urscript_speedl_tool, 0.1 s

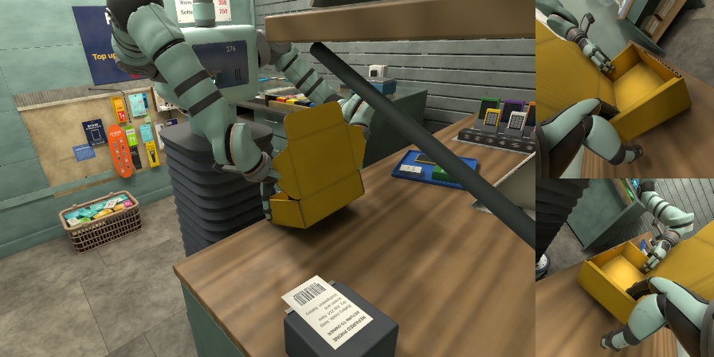R 9 366 608, 12 98 -16, 76 1 64, 58, tips 13 2 105, 18 73 106, 4 73 105. L 205 384 756, 19 96 -18, 60 3 80, 30, tips 13 -16 104, 17 -59 105, 4 -60 105. Base. Camera 1311, -3 43 90, 100 6 0

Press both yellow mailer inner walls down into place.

speedl(in_tool([-0.030, 0.006, 0.042, 0.00, 0.00, 0.00]), a=5) # right
rq_move(119) # right
set_thumb([0.000, 0.000, 0.000]) # right
set_index([0.000, 0.000, 0.000]) # right
set_middle([0.000, 0.000, 0.000]) # right
speedl(in_tool([-0.013, -0.003, 0.052, 0.00, 0.00, 0.00]), a=5) # left
rq_move(206) # left
set_thumb([0.000, 0.000, 0.000]) # left
set_index([0.000, 0.000, 0.000]) # left
set_middle([0.000, 0.000, 0.000]) # left
set_base([0.000, 0.000, 0.00])
